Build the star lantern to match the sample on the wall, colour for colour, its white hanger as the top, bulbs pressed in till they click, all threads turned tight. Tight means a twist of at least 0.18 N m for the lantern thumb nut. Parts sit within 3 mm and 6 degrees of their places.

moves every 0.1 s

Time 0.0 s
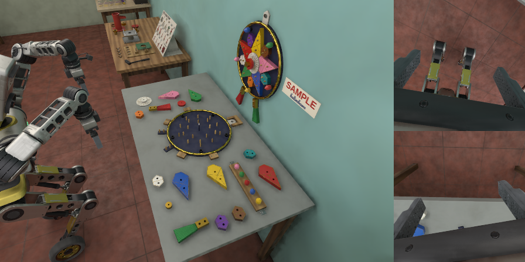C545 R391674410500600500441500581110e360635347 L354663485500600500559500419110e287626507

hold
R500497500 L500497500
R500490500e500491500 L500490500e500491500
R500482500e500482500 L500482500e500482500
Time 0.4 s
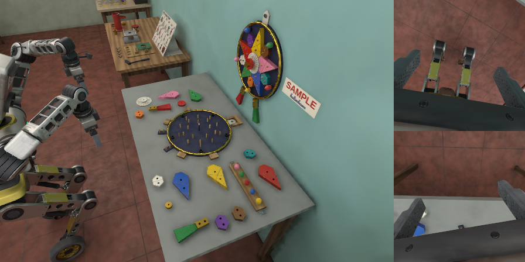C545 R391670410500600500441500581110e360633347 L354660485500600500559500419110e287624506

R500477500e500477500 L500477500e500478499
R500476500e499478501 L500476500e501479499
R500477500e499479501 L500477500e501480499
R500480500e500480500 L500480500e500480500
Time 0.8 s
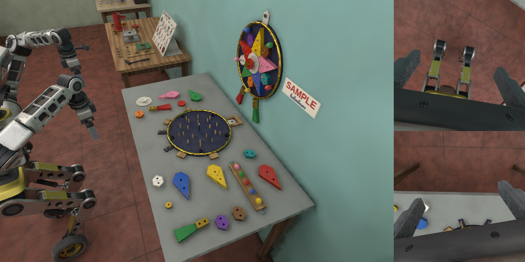C545 R391660410500600500441500581110e359623348 L354650485500600500559500419110e287615506

R500486500e501482498 L500486500e499480502
R500494500e501489498 L500494500e499487503
hold
hold
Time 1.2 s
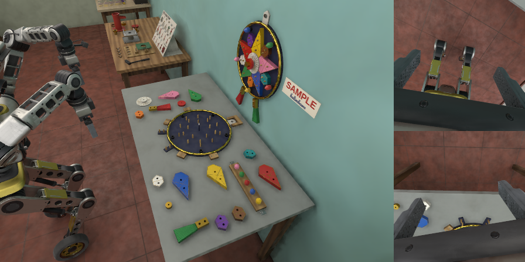C545 R391658410500600500441500581110e360618347 L354647485500600500559500419110e287610507

hold
hold
B500500499
B500500490
B500500475
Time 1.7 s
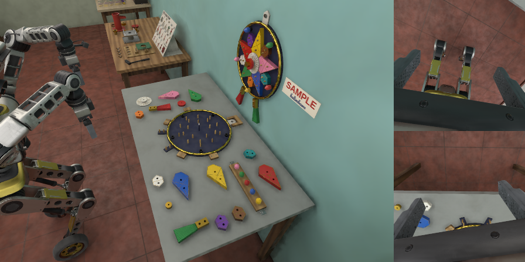C545 R391658408500600500443500582110e359618346 L355647484500600500557500418110e288610507

R500500499 B500500459
R500500498 L501500499 B500500446
B500500437
L500500499 B500500432
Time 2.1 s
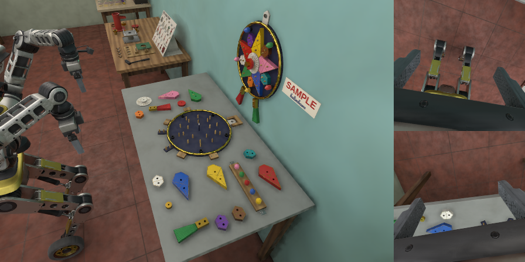C545 R386658388500600500457500590110e346619334 L365647469500600500543500410110e301610503

B500500432
B500500436
B500500445
B500500458
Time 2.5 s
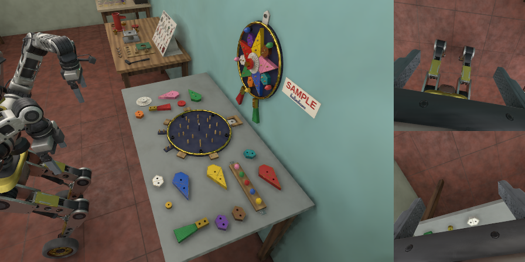C545 R378658369500600500474500597110e328619322 L372647452500600500526500403110e316610497

B500500473
L500500501 B501500488
R501500502 B506500498
B515500500
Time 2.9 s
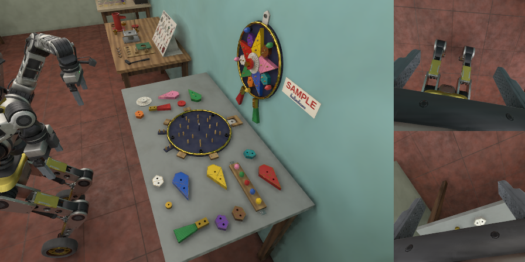C545 R378658366500600500478500597110e324619320 L374647449500600500522500403110e321610495

B527500499
B538500498
B547500497
B554500496
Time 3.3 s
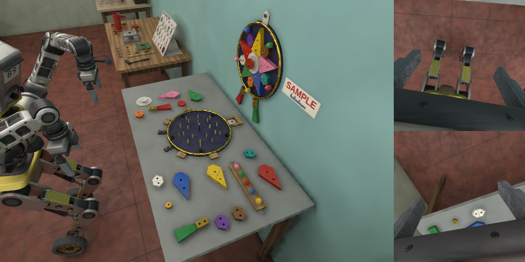C545 R395658369500600500478500598110e338618323 L391647453500600500522500402110e336610498

B559500496
B563499496
R500500500 B566499495
B566500495
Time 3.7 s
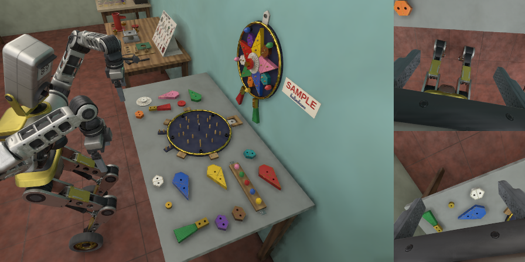C545 R421658373500600500480500598110e363618328 L419647457500600500520500402110e363610503

B564500496
B560500496
B555500496
B547500497
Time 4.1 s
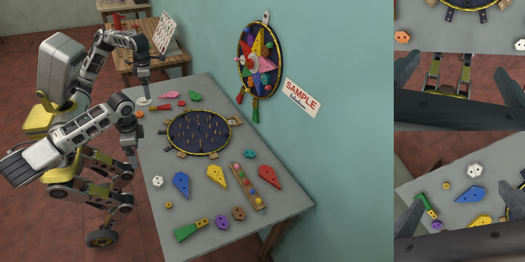C545 R446658377500600500481500598110e388618333 L445647461500600500519500402110e390610508

B538500498
B528500498
B518500499
B509500500
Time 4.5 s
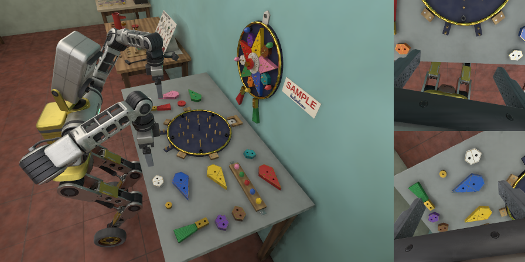C545 R457658379500600500481500598110e400618335 L456647463500600500519500402110e404610510

B510500508
B523500522
L502501502 B539501536
B550502544
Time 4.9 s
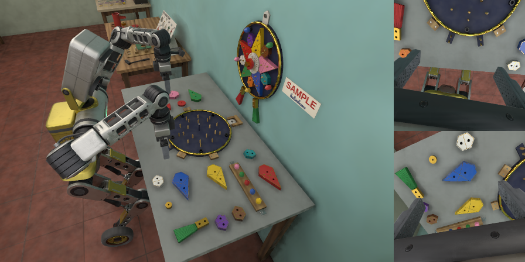C545 R472658389500600500474500596110e416618340 L465647473500600500526500404110e408610515

R502501501 B552502546
B546502541
B533501530
B517500516
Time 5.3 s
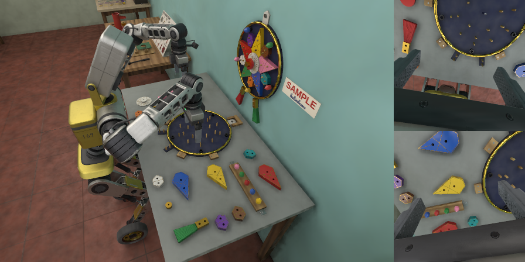C545 R495658407500600500463500593110e447618353 L478648489500600500537500407110e418610526

R497499498
hold
hold
hold
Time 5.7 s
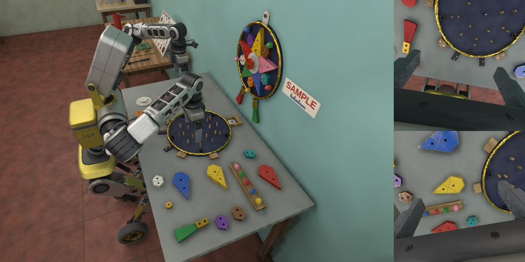C545 R494658407500600500463500593110e448619353 L477647489500600500537500407110e418610526

hold
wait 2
R500500499
R500500497500502500500
R500500494500504500500
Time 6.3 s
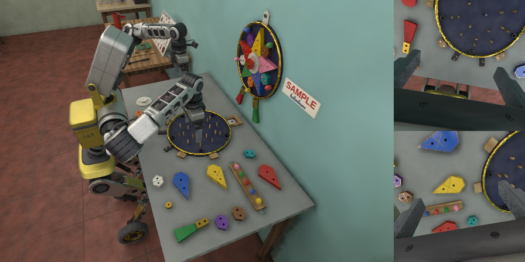C545 R494658406500600500464500593110e448619353 L478647489500600500537500407110e418610526

R500500492500505499500
R499500489501507499500e492501494
R499500486501508499500e489501493
R499500484501510499500e489503492
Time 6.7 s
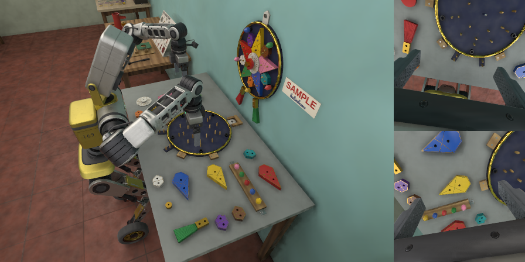C545 R494658401502600501474499596110e445620350 L478647489500600500537500407110e418610526

R498501483501511499500e489505490
R498502481501512499500e488506489
R497503479502514500500e487508488
R496504478503515500500e487510487
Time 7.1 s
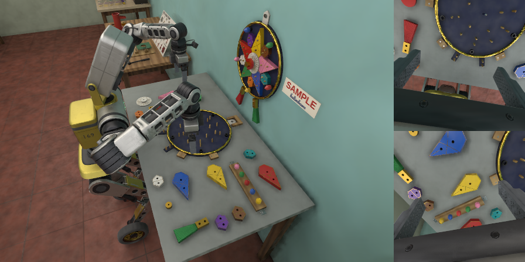C545 R493659393503600503492497600110e439623345 L478647489500600500537500407110e418610526

R496506478503515500500e486512486
R495508479503516501500e487513487
R494510479503516501500e487515487
R494511480504517501500e487517486
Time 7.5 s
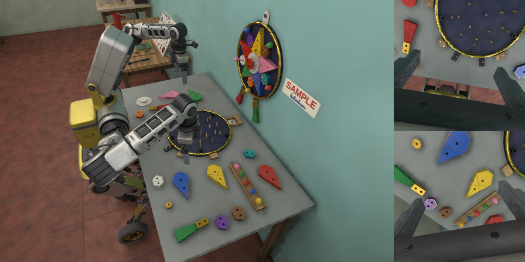C545 R491662384504600508516492598110e433629339 L478647489500600500537500407110e418610526

R494513482505517502500
R494515485505516503500
R494517487505515504500e493521489
R494519490505515504500e494524489
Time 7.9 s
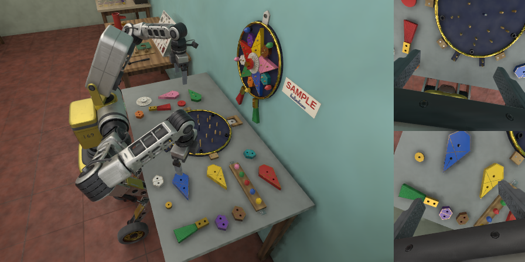C545 R488668377502599515540485590110e429638333 L478647489500600500537500407110e418610526

R495520494506514504500e496525490
R496520498506514505500e499525491
R496520501505513506500e503525493
R497520504504511506500e504525494
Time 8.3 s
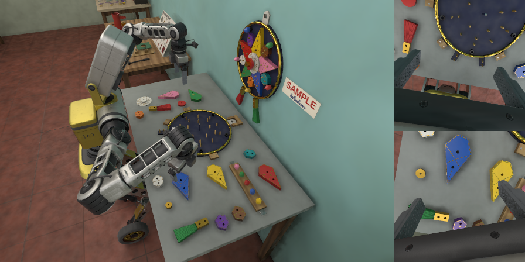C545 R487677376499597524559481578110e428649329 L478647489500600500537500407110e418610526

R497519508504510505500e506524496
R498518511503509505500e508523497
R499517513502508506500e512521499
R499515515501507506500e514519500
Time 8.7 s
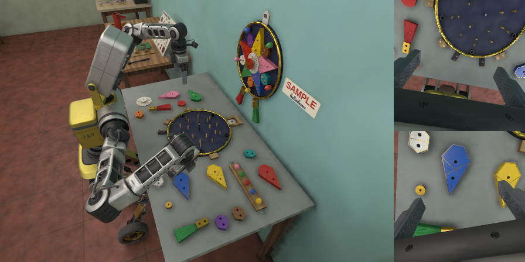C545 R486685380495596529571483568110e432659328 L478647489500600500537500407110e418610526

R499513516501507505500e514517501
R499511517500506504500e515514502
R500510518498505504500e516510503
R500508517497505503500e517508505 Le500501501
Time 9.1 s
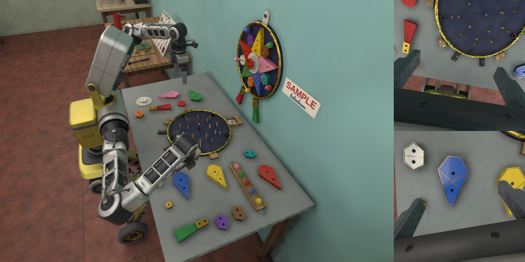C545 R485690387491595529578489561110e438665329 L478647489500600500537500407110e418610526

R499507516497505503500e516506504
R499505515496505502500e515503504
R499504514496505501500e515500505
R500503513495504500500
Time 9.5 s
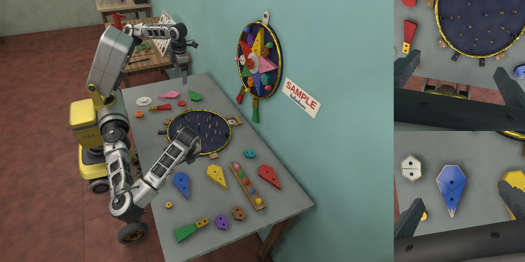C545 R485693394490597524583495555110e445666331 L478647489500600500537500407110e418610526

R500502511494504500500
R499501509494505500500
R499501507495505499500e510495504
R500500505494505498500e509495505
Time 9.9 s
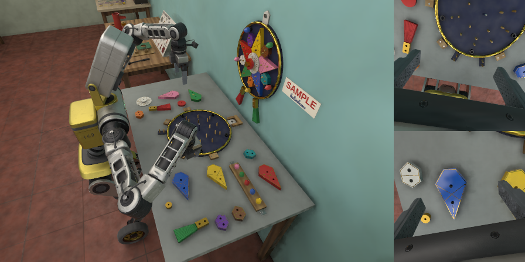C545 R485694398492598516587499550110e451665334 L478647489500600500537500407110e418610526

R500500504494505498500e508496505
R500500503495504499500e505489503 Le500501501
R500499502495504498500
R500498501495505498500
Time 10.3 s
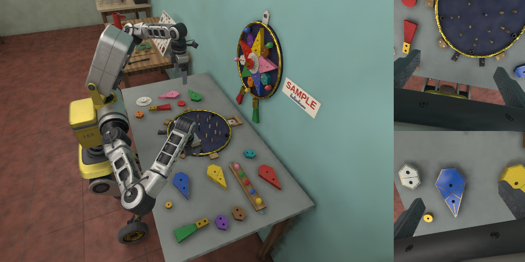C545 R485694400495599509589500545110e453663335 L478647489500600500537500407110e419610527

R500498501494506498500e502488502
R500499500495505498500
R500499499497503498500
R500499499498502499500
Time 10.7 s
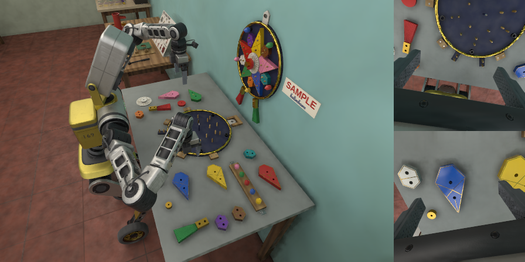C545 R485693400499600502592500538110e455659337 L478647489500600500537500407110e419610527

R500499500498502499500e500494501
hold
R500500500499501499500
hold
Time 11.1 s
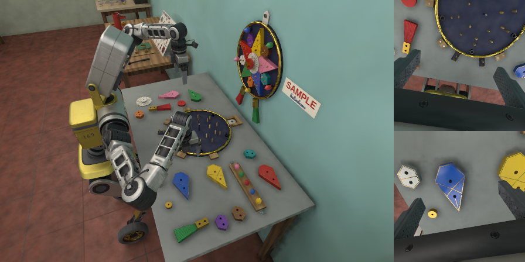C545 R485693400500600500593500536110e455657337 L478647489500600500537500407110e419610527

hold
hold
R500503497500500501463 L501506507500504500463
R499508495 L503514516500508500500
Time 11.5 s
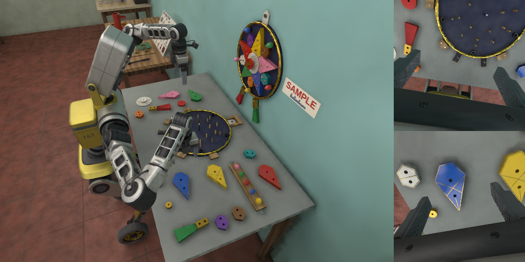C545 R485694399500600500593500536075e454658337 L478649491500600500533500406095e419611528

R498516491 L506526529500515500500e499510525
R498523487 L507536539500521500500e499516532
R498526485 L508542546500524500500e499522536
R497527484 L509544548500525500500e499526535
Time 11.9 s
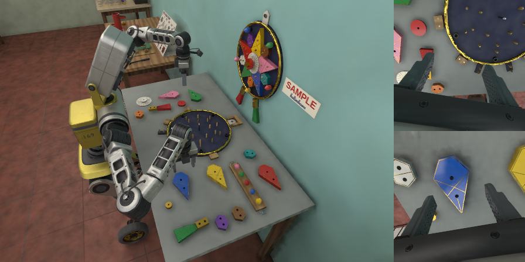C545 R484704393500600500593500536073e449666333 L481665508500600500502500400073e418618541

R497527484 L509544548500526500500e499527533
R497527484 L508544548500526500500e498528530
R498526486e481513494 L509544549501526500500e498528526
R498525489e484507495 L509545549501526500500e498529523
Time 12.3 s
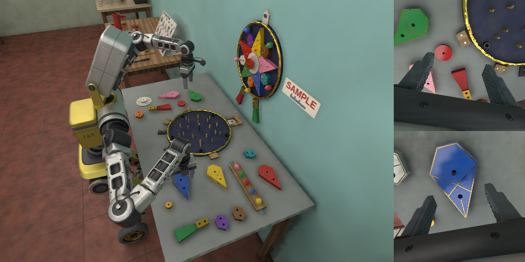C545 R483716387499600500593501536073e441674330 L485684529500600500464500407073e417630554

R499518493 L509544548500526500500e498528520
R499511497 L508544548500526500500e499528517
R500505500 L509544548500526499500e501527513
R500502500 L509544547500526499500
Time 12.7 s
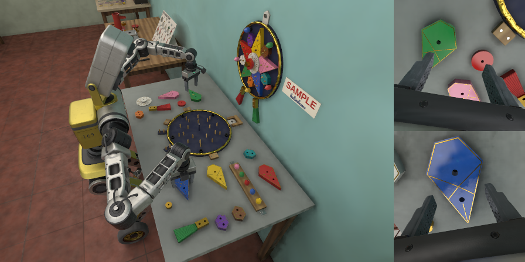C545 R482720386499600500593501536073e438675330 L488704551500600499431499428073e417642561

L508542542501523500500
L506539534501518500500
L504529520500511499500
L502518509500505499500
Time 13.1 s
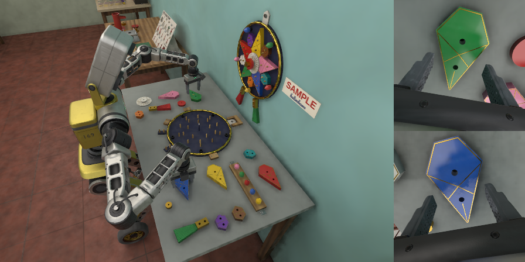C545 R482720385500600500593500536073e438675330 L490719563500600499416500446073e419653564

L501508502
hold
hold
hold
hold
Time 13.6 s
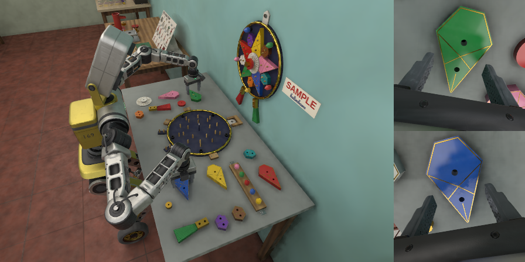C545 R482720385500600500593500536073e438675330 L491720563500600500416500446073e419654564

R500505500500499500500
R499510501
R499512501
R500512500
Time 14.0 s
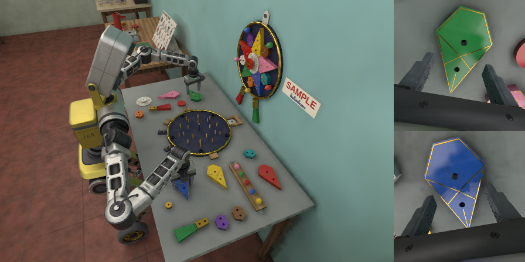C545 R482724386499600500593501537073e438675329 L491720563500600500416500446073e419654564

R500511500
R500509500
R500505500500500499500
hold
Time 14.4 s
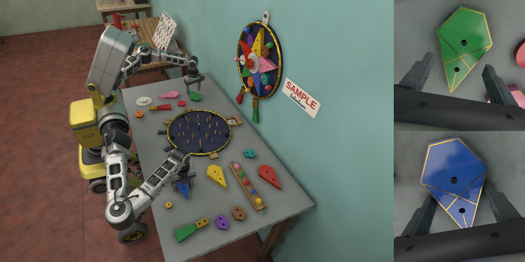C545 R482727386500600500593500537073e437675329 L491720563500600500416500446073e419654564

hold
hold
R500500500500500500484
hold
hold
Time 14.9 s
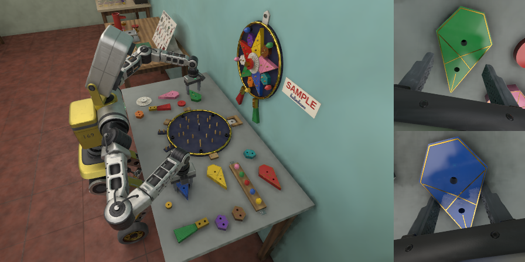C545 R482727386500600500593500537060e437676329 L491720563500600500416500446073e419654564

hold
R500491501
R500476503500501500496
R501470514500505500500
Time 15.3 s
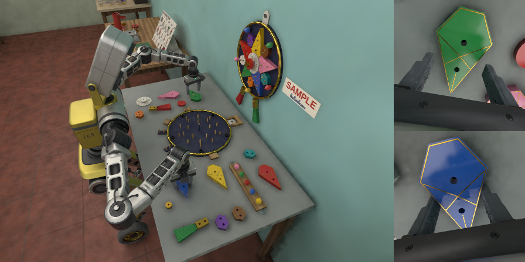C545 R482722386500600500593500536060e438675329 L491720563500600500416500446073e419654564

R503474529500511501500
R505482545500517501500
R505491557500522500500
R505496563501524500500e555456541
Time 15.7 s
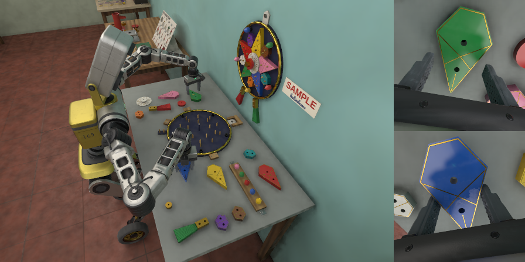C545 R484714404500600499599500513060e457661338 L491720563500600500416500446073e419654564

R505499566501525500500
R506500566501525500500
R505501566501525500500
R505502564501525499500e532480562
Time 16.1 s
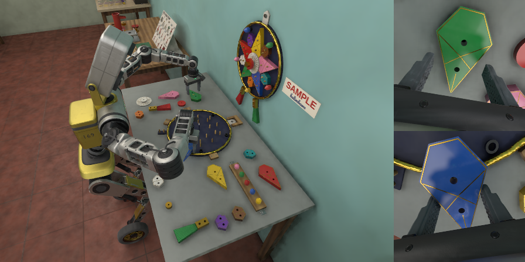C545 R486714432499600499597501476060e478646362 L491720563500600500416500446073e419654564

R505506562501524499500e525485562
R505507552501520500500
R504506537501513500500
R502504521501507499500
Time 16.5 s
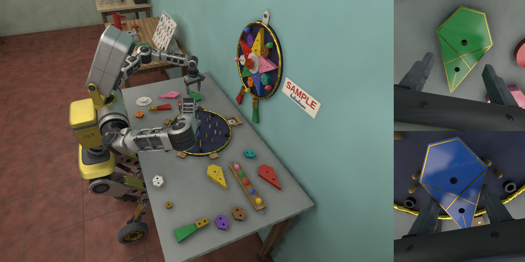C545 R487716454499600499586500449060e486642385 L491720563500600500416500446073e419654564

R501502508501503499500
R501500501501501500500
hold
hold
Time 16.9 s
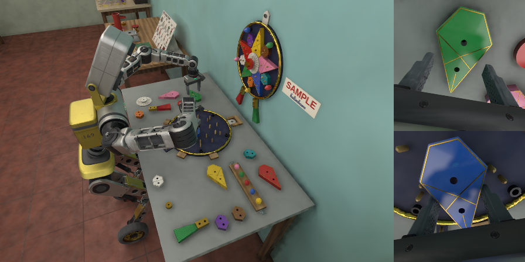C545 R488717456500600500585501447060e486643387 L491720563500600500416500446073e419654564

R500501500
R501502500 L500502500500501501500
R501504500 L500504500
R501505500500499500500 L500505500
